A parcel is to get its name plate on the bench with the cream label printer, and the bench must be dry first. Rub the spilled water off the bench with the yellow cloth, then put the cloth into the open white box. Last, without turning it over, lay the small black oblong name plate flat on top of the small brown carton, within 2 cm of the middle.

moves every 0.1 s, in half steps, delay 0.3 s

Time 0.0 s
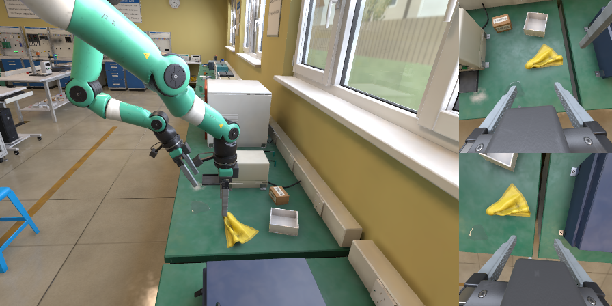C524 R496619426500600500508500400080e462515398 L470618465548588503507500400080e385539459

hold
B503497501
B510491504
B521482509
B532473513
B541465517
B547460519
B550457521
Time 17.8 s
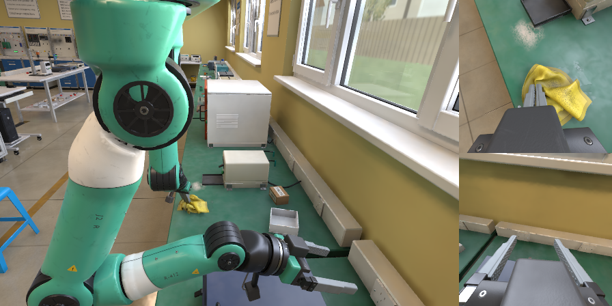C524 R553599347590539519521500402080e438581323 L456668502513588546596500473002e452588418

L633504487
L598506492
L538506502
L469506515
L419506524
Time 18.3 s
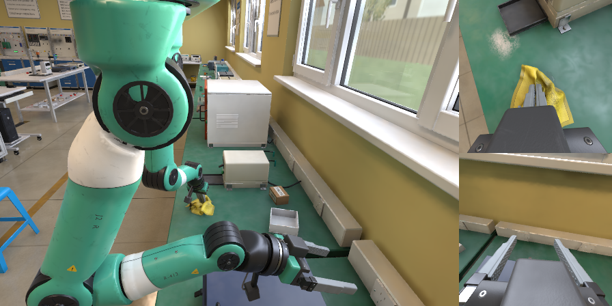C524 R554599347590539519520500402080e438581323 L477668502512588547596501474002e449589421

L390506532
L376506534
L377506531
L382506529
L405506522
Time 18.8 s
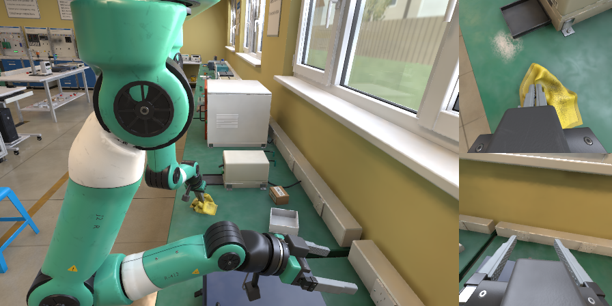C524 R554599347590539519521500402080e438581323 L466668506514587546596499473002e451589422

L438506512
hold
L485506500
hold
hold
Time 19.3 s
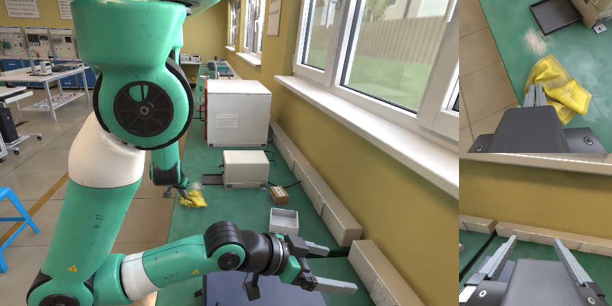C524 R554599348590539519521500402080e438581323 L450668510514587547596499473002e452589427

hold
hold
L497474499510490503500
L496442502519480503500
L497404503529470503500
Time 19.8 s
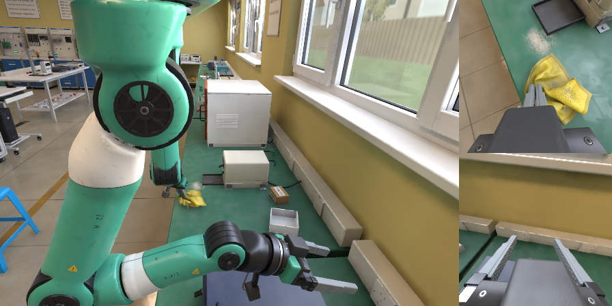C524 R554599347590539519520500402080e438581323 L450668511513587547596500473002e452589427

L500380504537466500500
L503362501542466496500
L514356498542472491500
L551376498535492490500
L595406500526516489500
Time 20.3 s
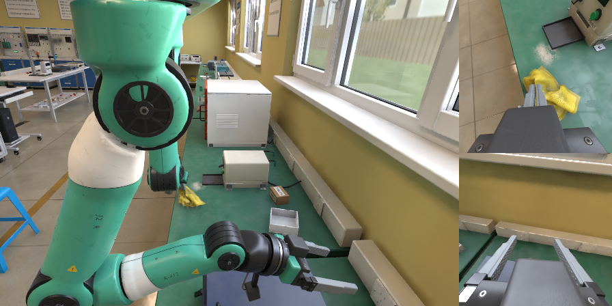C524 R554599347590539519520500402080e438581323 L449653511503579561599504490002e453588414

L630442496515536494500
L651468490509548496500
L659486476503554497500
L659492467501556497500
L659496454499556498500
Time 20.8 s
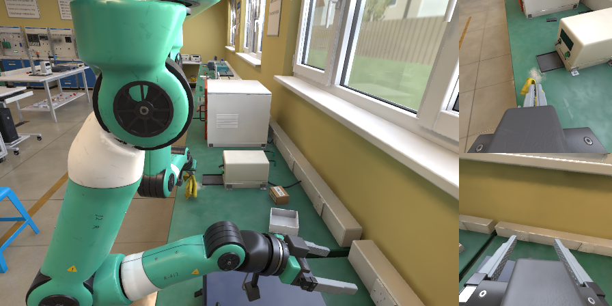C524 R554599347590539519520500402080e438581323 L465635510511568573599501484002e448586406

L657496444499556498500
L654498433499558498500
L652496422499558498500
L647496411499558498500
L644498404499556498500
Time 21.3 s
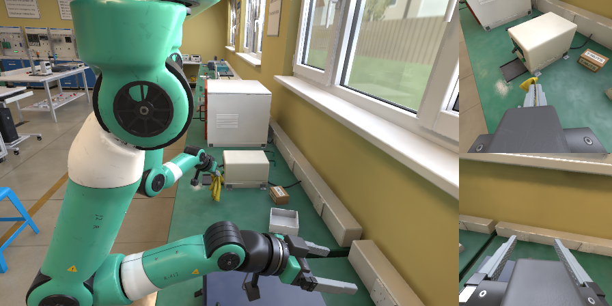C524 R554599347590539519520500402080e438581323 L494634502536567565587501451002e441586410

L642502403498554501500
L644504408498548501500
L650504419498540501500
L654502428497534499500
L653498431497528499500
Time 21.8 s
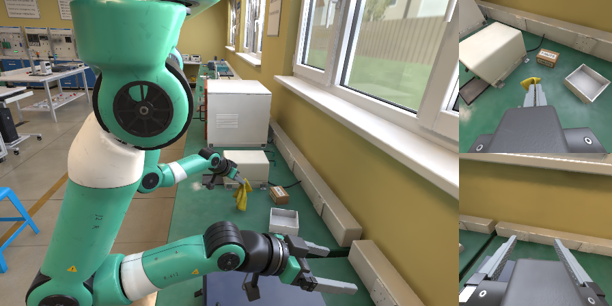C524 R554599347590539519520500402080e438581323 L521634486555567549566501425002e439587418

L648494428499524498500
L631490429500520500500
L609488434500516500500
L573490453
hold
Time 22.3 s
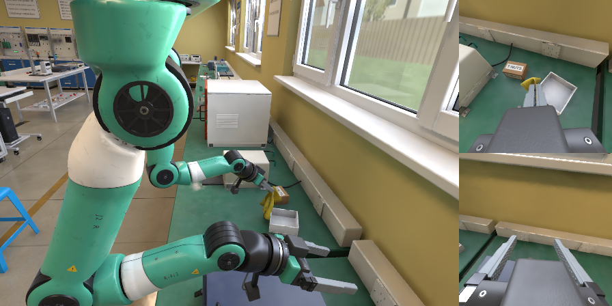C524 R554599347590539519520500402080e438581323 L548634473563567538552501414002e452589428

hold
L505500496
hold
hold
hold
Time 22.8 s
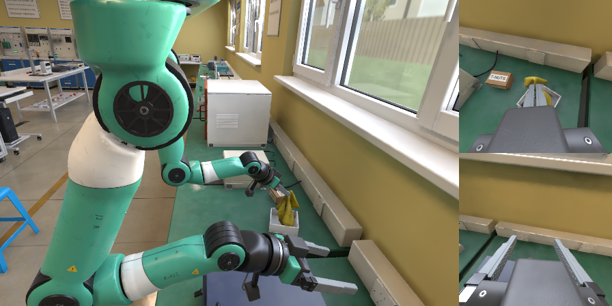C524 R554599347590539519520500402080e438581323 L557633467565568535548500412002e459589430

hold
hold
hold
hold
hold
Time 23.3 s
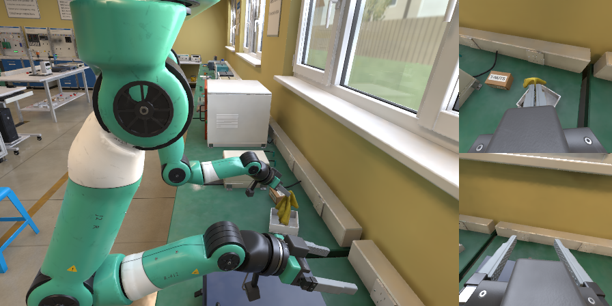C524 R554599347590539519520500402080e438581323 L557633467565568535548500412002e459589430

hold
hold
hold
hold
hold
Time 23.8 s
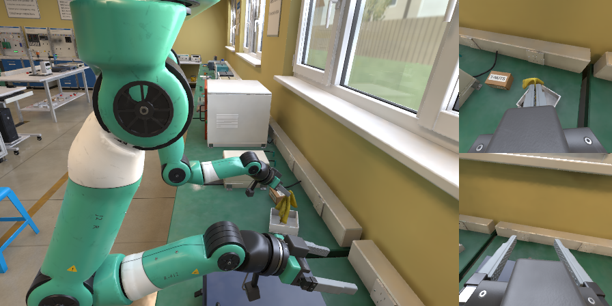C524 R554599347590539519520500402080e438581323 L557633467565568535548500412002e459589430

hold
hold
hold
hold
hold
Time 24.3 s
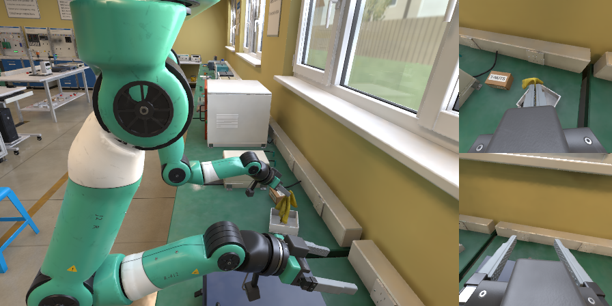C524 R554599347590539519520500402080e438581323 L557633467565568535548500412002e459589430

hold
hold
hold
hold
hold
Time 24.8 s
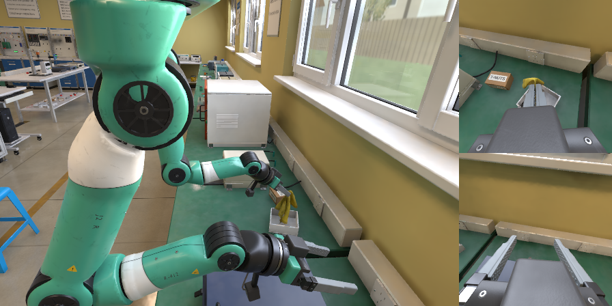C524 R554599347590539519520500402080e438581323 L557633467565568535548500412002e459589430

hold
hold
hold
hold
hold
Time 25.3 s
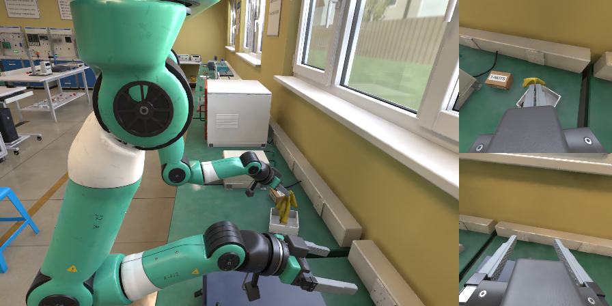C524 R554599347590539519520500402080e438581323 L557633467565568535548500412002e459589430

hold
hold
hold
hold
hold
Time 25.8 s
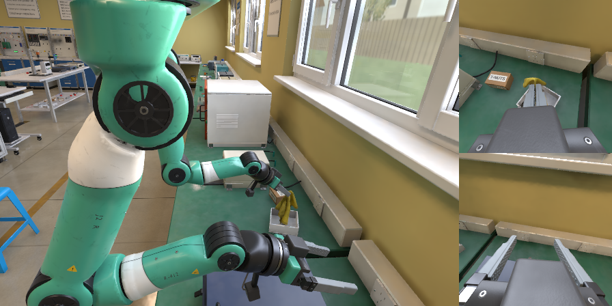C524 R554599347590539519520500402080e438581323 L557633467565568535548500412002e459589430

hold
hold
hold
hold
hold
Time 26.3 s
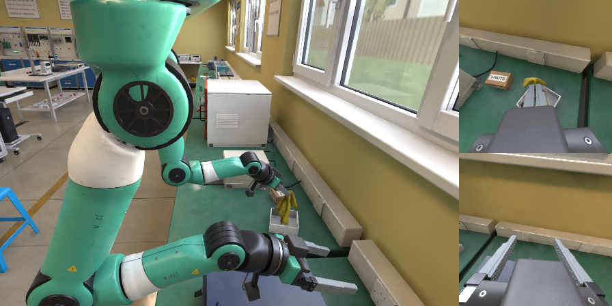C524 R554599347590539519520500402080e438581323 L557633467565568535548500412002e459589430

hold
hold
hold
hold
hold
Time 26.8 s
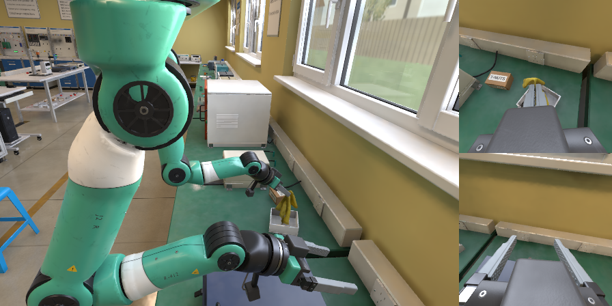C524 R554599347590539519520500402080e438581323 L557633467565568535548500412002e459589430

hold
hold
hold
hold
hold
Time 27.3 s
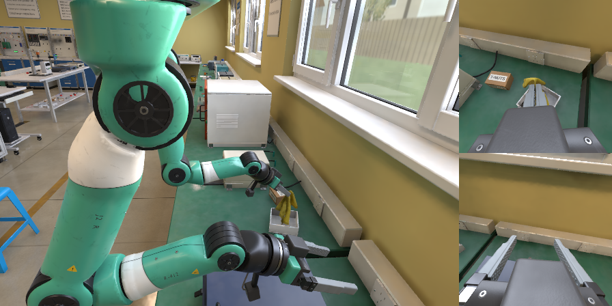C524 R554599347590539519520500402080e438581323 L557633467565568535548500412002e459589430

hold
hold
hold
hold
L502530499496500506500
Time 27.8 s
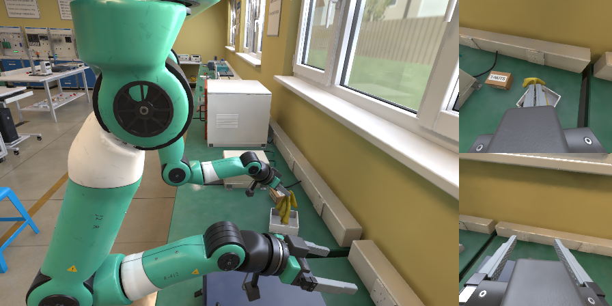C524 R554599347590539519520500402080e438581323 L557633467565568535548500412002e459589430

L504560498491500515500
L506590498486500523500
L504606498482500531500
L502614499480500536500
L500614500477500540500
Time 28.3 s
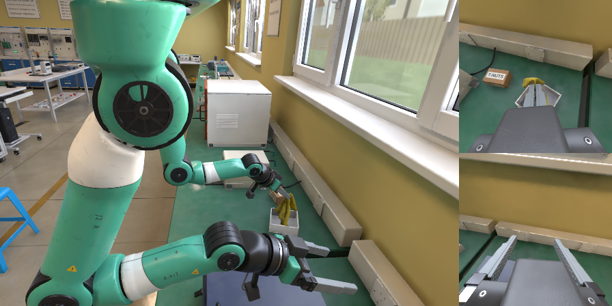C524 R554599347590539519520500402080e438581323 L558639467561572533548500412002e462588431

L499604498476502542500
L499586498476502542538
L497556499483500533500
L497530499
hold
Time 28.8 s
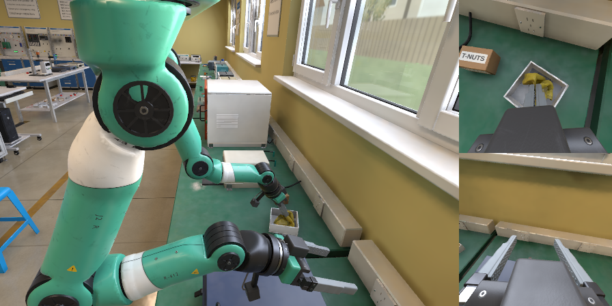C524 R554599347590539519520500402080e438581323 L558660467541588522547500412002e479584436

L497504499497500503500
hold
L500498500501500497500
L500480500508496488500
L498458501515492474500
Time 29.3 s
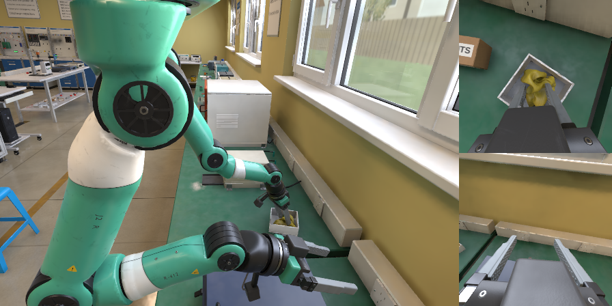C524 R554599347590539519520500402080e438581323 L558664467533593518548500412040e485580439

L493432503520486466500
L484418509525482460500
L466408523523478462500
L443410536523476467540
L416424554519472473500
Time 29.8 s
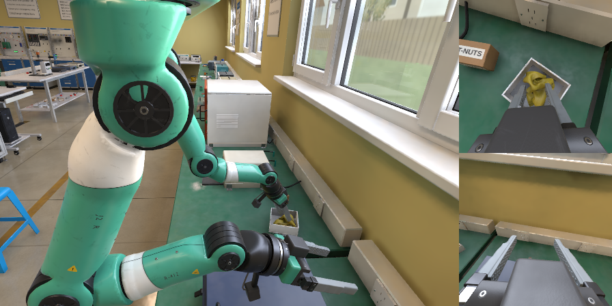C524 R554599347590539519520500402080e439581323 L557656467545585528552500415040e474585434

L396442569516470481500
L381458579512468487500
L373466585508466493500
L367472587505466496500
L363472589504466498500
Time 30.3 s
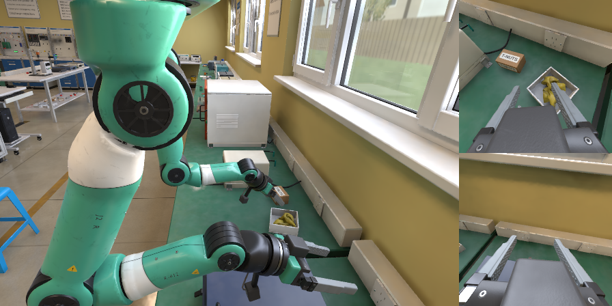C524 R554599347590539519521500402080e439581323 L543643476552573545566500425080e454589429

L362474589502464499500
L362474589502464499500
L362474589504464498500
L362474589506464498500
L361474587506464500500
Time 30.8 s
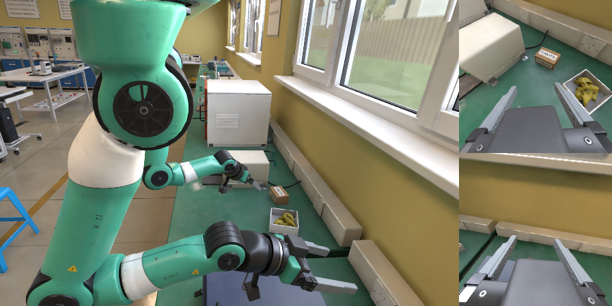C524 R554599347590539519521500402080e439581323 L518637493542571556580499441080e443588422

L359474588506464500500
L360472590506464500500
L360472590508464499500
L360472590508464499500
L360474590508464499500
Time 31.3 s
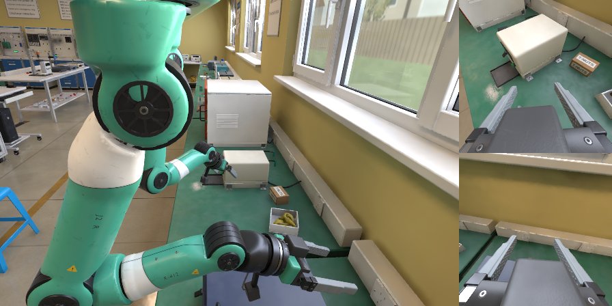C524 R554599347590539519521500402080e438581323 L493632509530569566591499460080e444588415

L358474591509464501500
L359474588509464501500
L367474583511466500500
L381478573511470500500
L415484552507478501500
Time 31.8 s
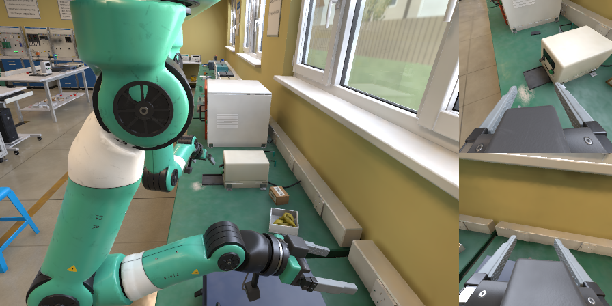C524 R554599347590539519521500402080e438581323 L467627526515565575598499480080e451589419

L448492530
L477496514503492501500
hold
hold
hold
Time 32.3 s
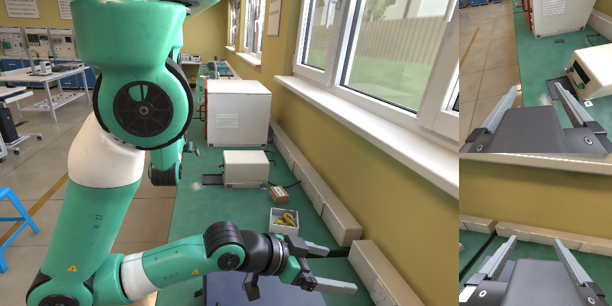C524 R554599347590539519521500402080e438581323 L452625535505562579600500494080e452589426

B500501500
B502505499
B506512498
B511520496
B515529494
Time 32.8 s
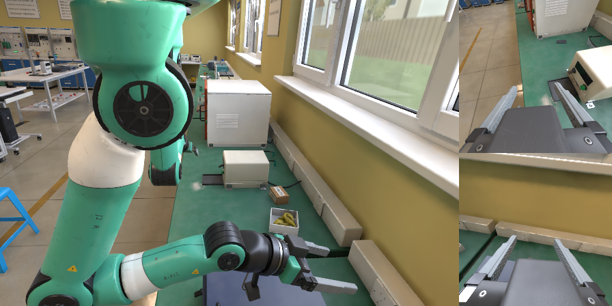C524 R553599348590539519520500402080e438581324 L452625536504561579600500495080e452589426

B519537493
B523545492
B527551491
B530557489
B532561488
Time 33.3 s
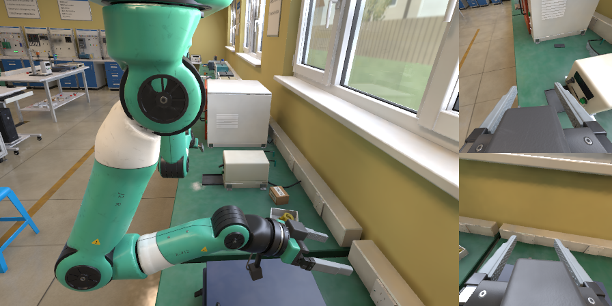C524 R557599362590539517519500402080e442581341 L460625553506561579600500493080e457589443

B533564488
B534566488
B535566487
B535566487
B534564487
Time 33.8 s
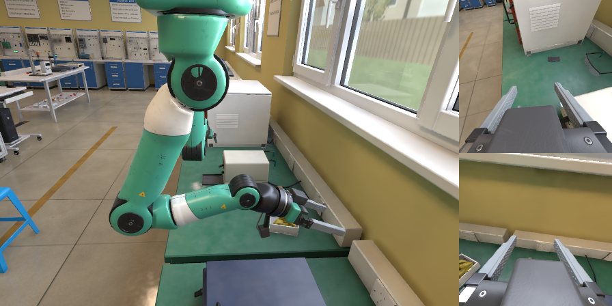C524 R567599392591539513515500401080e450581375 L476625586509561579599500489080e470589476

B532562488
B530557489
L499500498 B527552490
B524546492
B520539493
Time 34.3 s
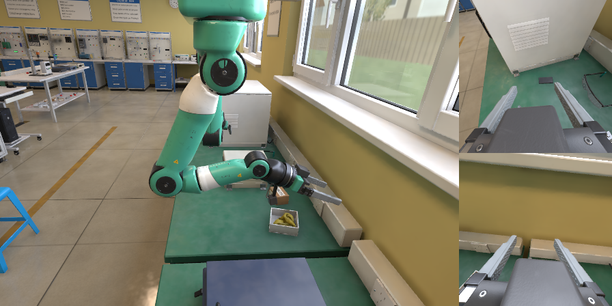C524 R577599422591539510510500401080e460581410 L496624620512561578599500484080e484589511

B516532494
B512523495
B508515497
hold
hold
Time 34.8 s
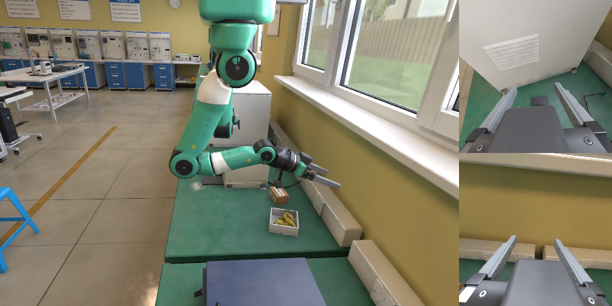C524 R584599440592539507508500400080e467581430 L507624639514561578598500482080e493589530

hold
hold
hold
L500526500494500500500
L498554501488500503500
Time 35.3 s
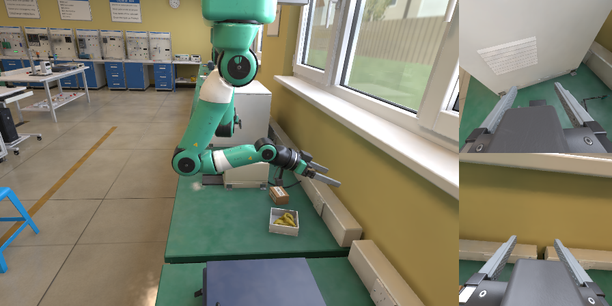C524 R585599441592539507508500400080e467581432 L508624640515561578598500482080e494589532

L499590503480500504500
L498614505476500505500
L498630505472500505500
L498638505470500506500
L499632507470500506500
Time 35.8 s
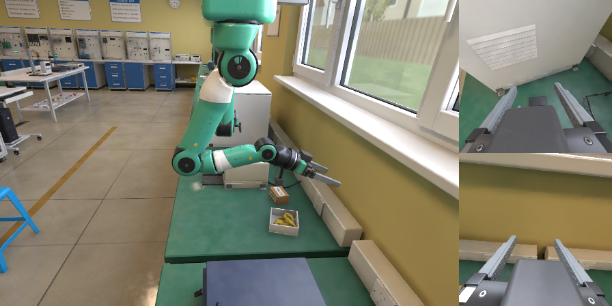C524 R585599441592539507508500400080e467581432 L508635641514567573598500482080e494589535

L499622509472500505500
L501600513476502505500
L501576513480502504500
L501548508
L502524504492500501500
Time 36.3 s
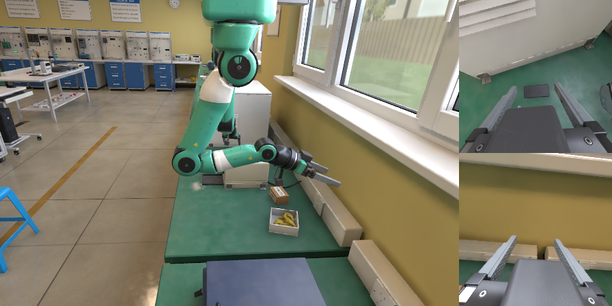C524 R585599441592539507508500400080e467581432 L508659643511579560598500482080e496587550

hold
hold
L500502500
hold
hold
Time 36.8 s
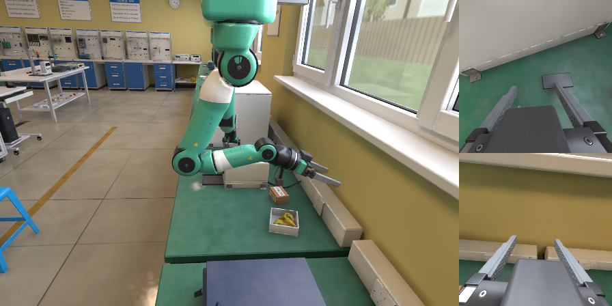C524 R585599441592539507508500400080e467581432 L508665644511583555598500481080e496586556

L519498503
L538494508
L559496512
L569500515500498500500
L565506512
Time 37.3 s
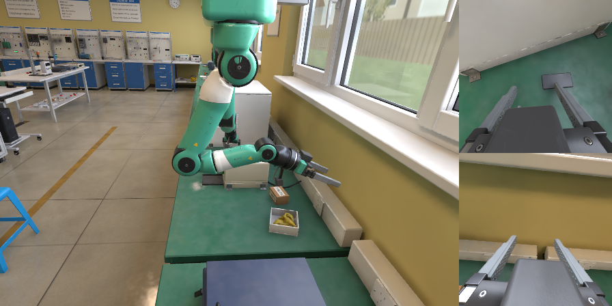C524 R585599441592539507508500400080e467581432 L510665644511583555598500481080e497586557

L554508510
L537506506
hold
hold
L502502499
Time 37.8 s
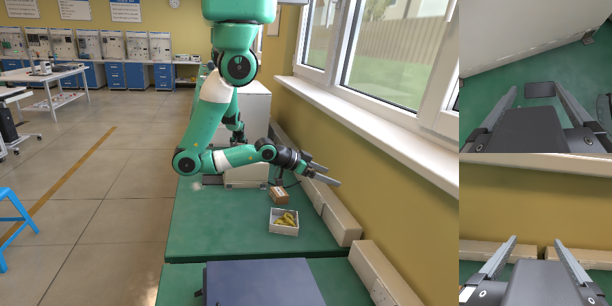C524 R585599441592539507508500400080e467581432 L521666647510583555598500482080e501583562

hold
hold
L500508500
L500514500500502500500
L500518500
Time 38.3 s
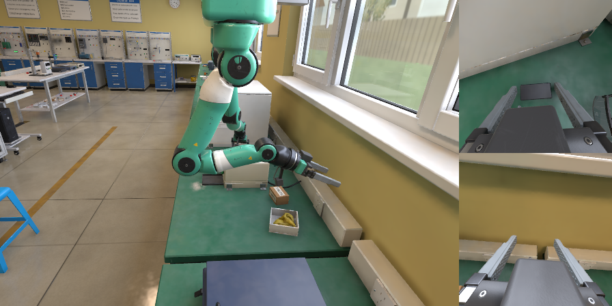C524 R585599441592539507508500400080e467581432 L522666647510583555598500482080e502583562

L500516500
L500512500
hold
hold
L499506498500500500460
